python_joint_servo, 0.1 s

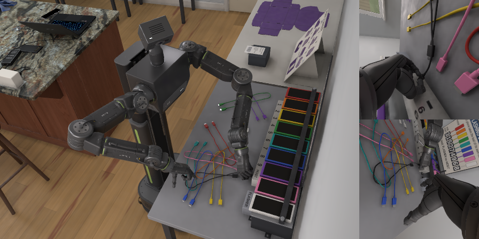R joints 24 107 -41 131 89 -27 -28, 404 -342 138, 28 -20 -94, 58 82 0, 61, tips 13 -11 103, 13 89 104, 5 37 62, -9 34 56, -18 33 50. L joints 77 7 -102 75 46 -39 -6, 589 -102 19, 57 17 -81, -13 98 12, 3, tips 13 -27 90, 16 -48 92, 5 -38 52, -9 -36 47, -19 -36 42. Torso joints 741. Base. Camera 984 -961 1370, -47 52 -71, 81 57 -11
right.servo_j([0.423, 1.865, -0.710, 2.291, 1.561, -0.468, -0.490])
right.gripper.move(0.061)
right.move_thumb(0.013, -0.011, 0.103)
right.move_index(0.013, 0.089, 0.104)
right.move_middle(0.005, 0.037, 0.062)
right.move_ring(-0.009, 0.034, 0.056)
right.move_little(-0.018, 0.033, 0.050)
left.servo_j([1.341, 0.124, -1.773, 1.317, 0.806, -0.682, -0.098])
left.gripper.move(0.003)
left.move_thumb(0.013, -0.027, 0.090)
left.move_index(0.016, -0.048, 0.092)
left.move_middle(0.005, -0.038, 0.052)
left.move_ring(-0.009, -0.036, 0.047)
left.move_little(-0.019, -0.036, 0.042)
torso.move(0.741)
base.move(0.000, 0.000, 0.000)

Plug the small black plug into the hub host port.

right.servo_j([0.421, 1.858, -0.705, 2.289, 1.556, -0.475, -0.485])
right.move_thumb(0.013, -0.010, 0.103)
right.move_index(0.014, 0.089, 0.104)
right.move_little(-0.018, 0.033, 0.051)
left.servo_j([1.354, 0.121, -1.774, 1.283, 0.899, -0.652, -0.176])
left.gripper.move(0.000)
left.move_thumb(0.018, -0.052, 0.072)
left.move_index(0.022, -0.025, 0.072)
left.move_middle(0.005, -0.038, 0.053)
left.move_ring(-0.009, -0.036, 0.046)
left.move_little(-0.018, -0.036, 0.042)
